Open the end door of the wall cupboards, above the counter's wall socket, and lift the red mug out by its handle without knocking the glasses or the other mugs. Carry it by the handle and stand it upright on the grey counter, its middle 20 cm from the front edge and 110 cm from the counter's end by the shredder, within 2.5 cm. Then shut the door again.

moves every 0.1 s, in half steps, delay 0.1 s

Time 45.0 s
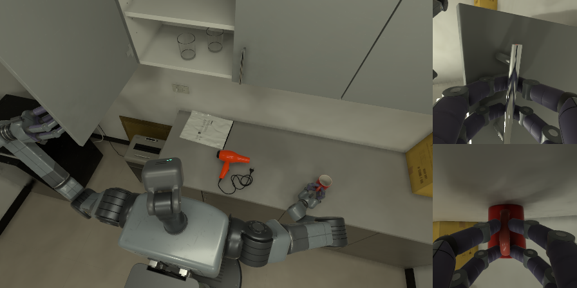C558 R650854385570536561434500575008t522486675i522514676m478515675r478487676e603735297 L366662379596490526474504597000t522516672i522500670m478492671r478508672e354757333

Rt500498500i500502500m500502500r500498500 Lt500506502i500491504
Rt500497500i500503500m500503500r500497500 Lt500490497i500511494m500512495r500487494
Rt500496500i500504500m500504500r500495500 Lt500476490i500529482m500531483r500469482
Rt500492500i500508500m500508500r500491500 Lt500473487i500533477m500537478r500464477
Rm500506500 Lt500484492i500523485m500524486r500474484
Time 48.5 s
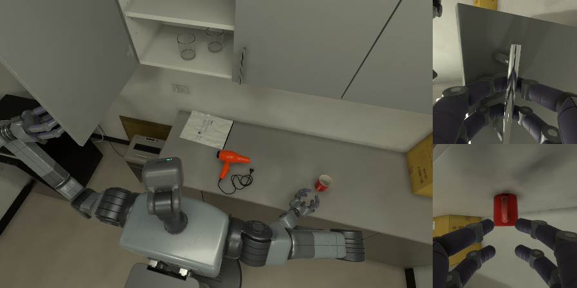C558 R632841369570536561434500575029t522476675i522524676m478524676r478476676e610723284 L366662379596490526474504597000t522514671i522501669m478493670r478506671e354757333

Lt500500499i500502500m500503499r500495498
Lt500506502i500494503m500494502r500504501
Lt500509503i500489505m500489504r500509503
Lr500508503
Lt500491497i500509495m500511495r500488495
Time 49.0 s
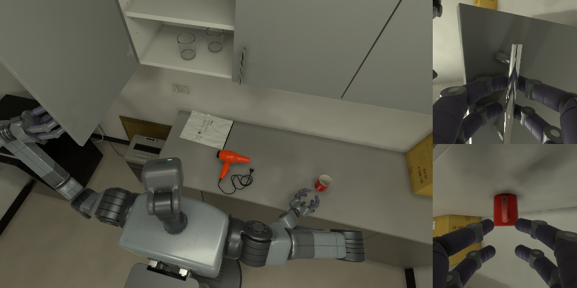C558 R632841369570536561434500575029t522476675i522524676m478524676r478476676e610723284 L366662379596490526474504597009t522522674i522494673m478486673r478512673e354757333

Lt500477490i500528482m500531483r500469483
Lt500473487i500533477m500536478r500464477
Lt500484492i500523485m500524486r500473484
Lt500491495i500515492m500515492r500482490
Lt500497499i500506498m500507498r500491496
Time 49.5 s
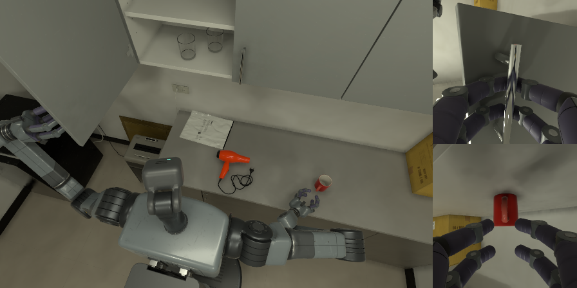C558 R632841369570536561434500575029t522476675i522524676m478524676r478476676e610723284 L366662379596490526474504597000t522514671i522501669m478494669r478506671e354757333

Lt500504501i500498502m500498501r500499500
Lt500510503i500489505m500489504r500508503
Lm500489504r500508503
Lt500499500i500499500m500501500r500498499
Lt500483494i500520489m500522490r500478489
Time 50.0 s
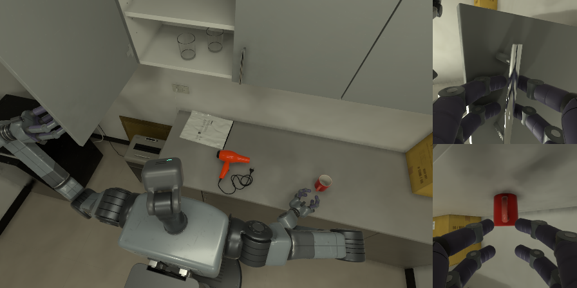C558 R632841369570536561434500575029t522476675i522524676m478524676r478476676e610723284 L366662379596490526474504597012t522523674i522492673m478484673r478513674e354757333

Lt500472487i500534477m500538478r500463477
Lt500478489i500530480m500530481r500469480
L505500496t500487494i500519489m500520489r500478487
L520500490502502499500t500493497i500511495m500511494r500486493
L539500484502504499500t500499500i500502500m500502499r500495498
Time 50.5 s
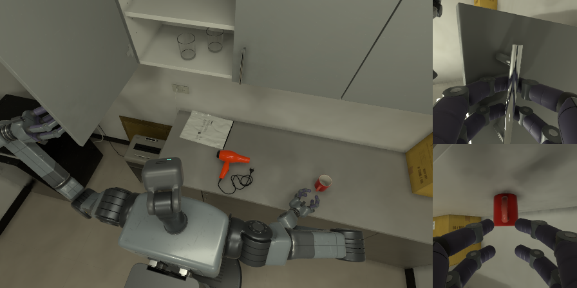C558 R632841369570536561434500575029t522476675i522524676m478524676r478476676e610723284 L367662379596489526475504597000t522514671i522501669m478494670r478507671e354758333

L561498481504504499500t500506502i500491504m500494503r500504502
L580498482504504501500t500509503i500487505m500490504r500509504
R502502499 L595500482504506501500t500507502r500508503
L602500484504508501500t500495498i500503498m500507497r500493497
L603500488506506498500t500480492i500523487m500526487r500474486
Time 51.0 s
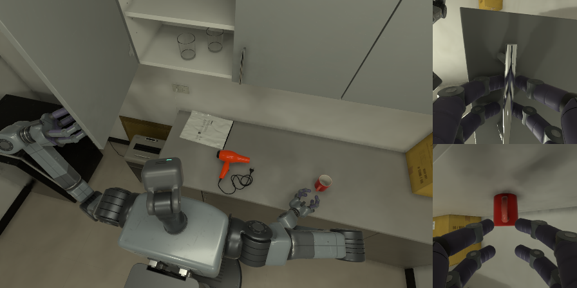C558 R632841369570536561434500575029t522476675i522524676m478524676r478476676e610723284 L387662374597489521479500598013t522523674i522491674m478484674r478514674e360764332

L603500494506506498500t500472487i500536477m500537478r500463477
L602500500t500481491i500525483m500528483r500472482e530520503
L602500507504504501500t500489494i500516490m500519489r500481489
L604500512t500496498i500508496m500510495r500489495
L604500519502502501500t500502500i500499500m500502499r500498499
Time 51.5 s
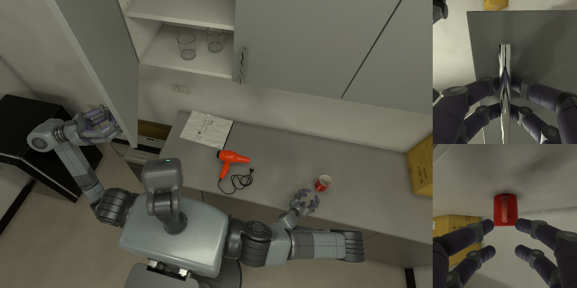C558 R632841369570536561434500575029t522476675i522524676m478524676r478476676e610723284 L416662373598488516484496599000t522514671i522500669m478492670r478506670e369770332

L601500524502500501500t500508503i500490505m500493503r500507503
L599500529502498501500t500509503i500488505m500490503r500510503
L596500535502496501500t500504502i500494503m500495502r500505502e495490518
L594500542501494502500t500488495i500515492m500516492r500485492e491484526
L594500547501492504500t500475489i500532480m500533482r500467481
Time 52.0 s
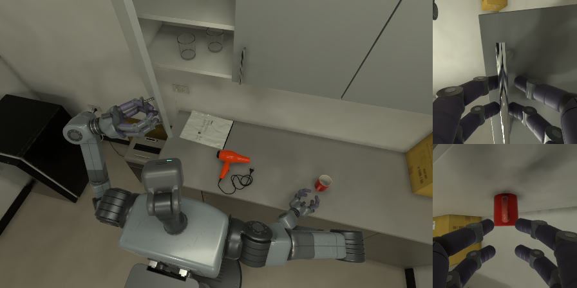C558 R632841369570536561434500575029t522476675i522524676m478524676r478476676e610723284 L444662381598489516483493598011t522521674i522491673m478485673r478513673e369769334

L591500552499488504500t500475488i500533479m500534480r500467480
L586500555499484504500t500486493i500521487m500523487r500477487
L583500560499480504500t500488495i500518490m500520490r500480490
L581500565497478505500t500481490i500528482m500529483r500471482e466440552
L575500569495474506500r500470482e467430558
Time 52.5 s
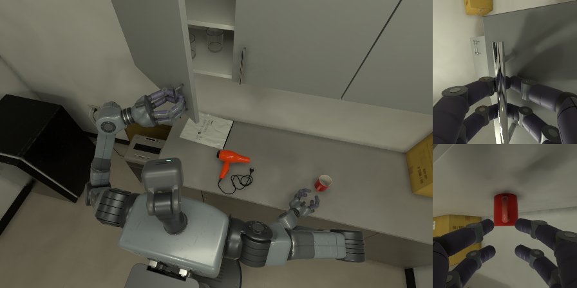C558 R632841369570536561434500575029t522476675i522524676m478524676r478476676e610723284 L469662396596494528471493596000t522513671i522500669m478492670r478506670e361758345

L570500571495472506500i500526483m500530483e470422559
L564500573497470505500i500526483e502440568
L558498574495468506500r500470482e535458579
L554498575493466504500t500480490m500531482e547460580
L547498571495466504500i500527483
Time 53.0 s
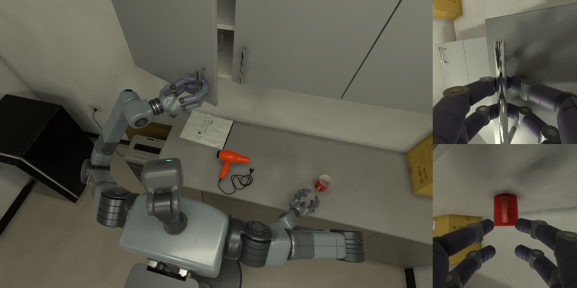C558 R632841369570536561434500575029t522476675i522524676m478524676r478476676e610723284 L487662415585500552448494585000t522513671i522501669m478493671r478505671e360742364

L538498564495470504500t500479490r500468481e540458557
L530498556495474504500i500527482m500531481r500468481e537462547
L522498552495476504500m500532481e542474542
L518500545496478501500r500468480e544480535
L515500542496480501500e538486528
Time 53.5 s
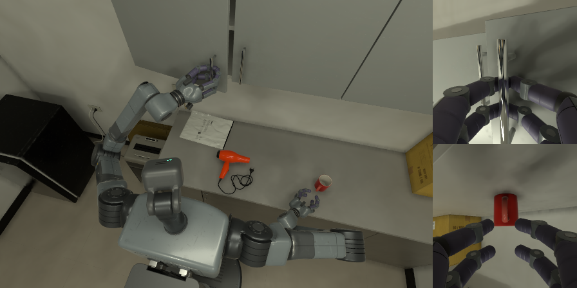C558 R632841369570536561434500575029t522476675i522524676m478524676r478476676e610723284 L496662432570505571429496570000t522513672i522500670m478493672r478505672e372733379

L514500538496482501500t500479489m500533480
L512498532496484501500t500485493i500520488m500525486r500475486
L508498527496486501500t500491496i500512493m500516491r500484491
L504500522498490501500t500498499i500506498m500508497r500492496
L503498518498492501500t500504501i500497502m500498500r500502500
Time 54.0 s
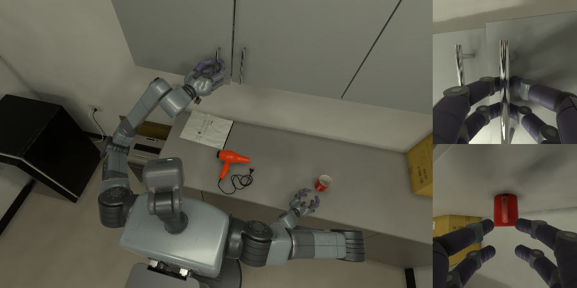C558 R632841369570536561434500575029t522476675i522524676m478524676r478476676e610723284 L500662441559507580420497560000t522514672i522500671m478492672r478505672e382730385

L501500516498492501500t500508502i500493503m500494502r500506502
Lt500506502m500494502
Lt500497499i500505497m500505498r500495498
L496498499t500483493i500524487m500523489r500477488
Lt500473486i500537475m500536477r500464477
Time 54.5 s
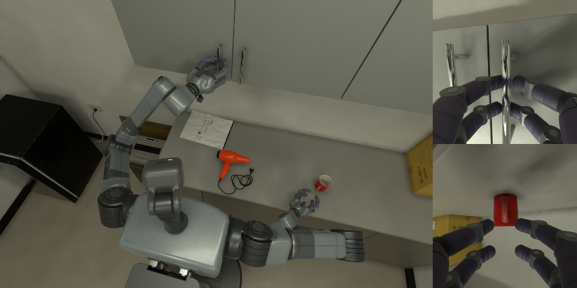C558 R632841369570536561434500575029t522476675i522524676m478524676r478476676e610723284 L501662444556508582418497556004t522517673i522494674m478490673r478508673e385729387

Lt500479489m500531480r500467478
L497500497t500483492i500532478r500468479
Li500527481m500531481
Lr500467480
Lt500486493i500529479m500532480r500467479
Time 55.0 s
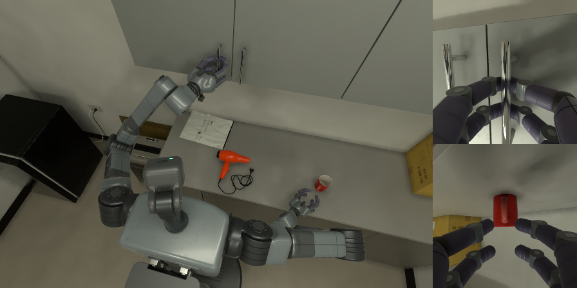C558 R632841369570536561434500575029t522476675i522524676m478524676r478476676e610723284 L502662445556508582417497556000t522506669i522502671m478493671r478506672e386729387

L493496490r500466479
L493496490t500485492i500529479m500533480
Lt500486492m500532480r500467479
Lt500490495i500522484m500525486r500476485
Lt500500499i500503496m500506497r500496497
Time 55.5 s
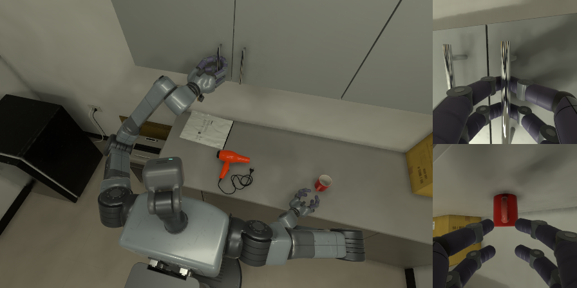C558 R632841369570536561434500575029t522476675i522524676m478524676r478476676e610723284 L502662445556508582417497556000t522507670i522500673m478493672r478505672e386729387

Lt500511502i500483501m500490502r500512502
Lt500516503i500477504m500486502r500515502
Lt500522504i500470505m500482503r500518503
Lt500513503i500483503
L498500501t500504502i500492501m500493502
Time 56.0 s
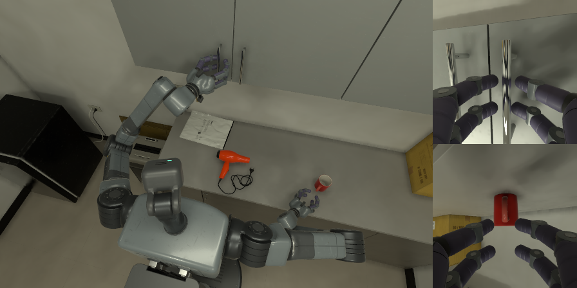C558 R632841369570536561434500575029t522476675i522524676m478524676r478476676e610723284 L501662443556508582417497556031t522527674i522477676m478478674r478522675e386729387

L494500494t500498501i500499500
L486498481t500497501i500501500r500501501
L476496470r500500501
L472496463500498500500i500501500m500501500
L471496459t500499500i500501500r500499500
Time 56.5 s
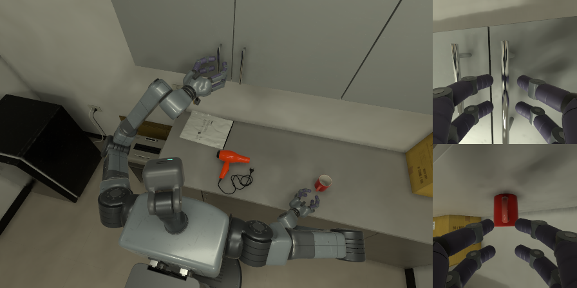C558 R632841369570536561434500575029t522476675i522524676m478524676r478476676e610723284 L497661439556508582417497556033t522526676i522474676m478473676r478526676e383729386

L470496457
L472496456i500501500m500501500
L470494455t500499501i500501500r500499500
L473496458e477492492
L477496465t500499500
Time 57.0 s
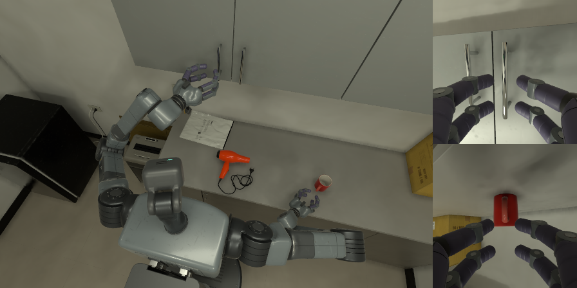C558 R632841369570536561434500575029t522476675i522524676m478524676r478476676e610723284 L489660426555508583417497556031t522525676i522475676m478475676r478525676e377729383

L486496481
hold
hold
hold
hold
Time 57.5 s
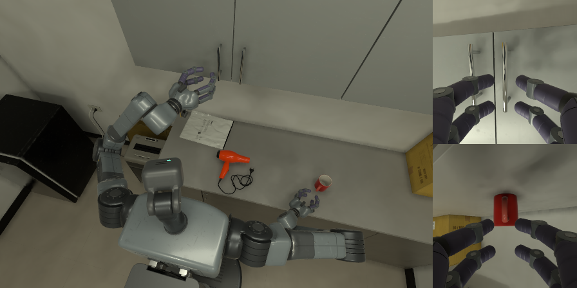C558 R632841369570536561434500575029t522476675i522524676m478524676r478476676e610723284 L487660423555508583417497556030t522524676i522475676m478475676r478525676e375728383

hold
hold
hold
hold
hold
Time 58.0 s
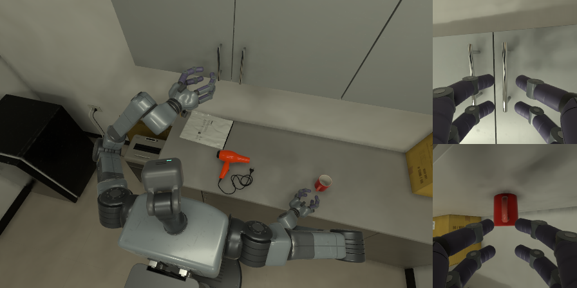C558 R632841369570536561434500575029t522476675i522524676m478524676r478476676e610723284 L487660423555508583417497556030t522524676i522475676m478475676r478525676e375728383

hold
hold
hold
hold
hold
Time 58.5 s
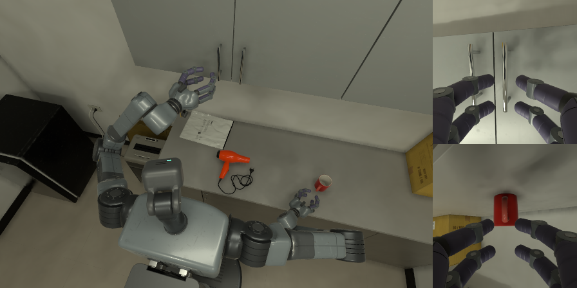C558 R632841369570536561434500575029t522476675i522524676m478524676r478476676e610723284 L487660423555508583417497556030t522524676i522475676m478475676r478525676e375728383

hold
hold
hold
hold
hold
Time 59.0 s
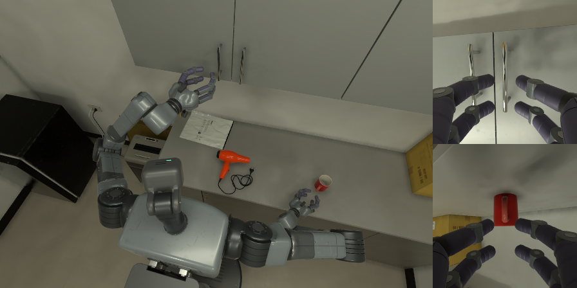C558 R632841369570536561434500575029t522476675i522524676m478524676r478476676e610723284 L487660423555508583417497556030t522524676i522475676m478475676r478525676e375728383

done
